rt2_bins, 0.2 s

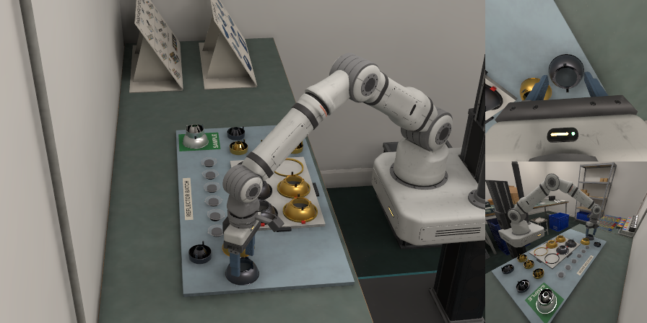R 617 346 54, 0 0 -100, 52 86 0, 72. Base. Camera 772 1612 1166, -10 -83 -54, -99 12 0

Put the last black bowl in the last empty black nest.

0 128 128 127 128 128 128 89 128 128 128
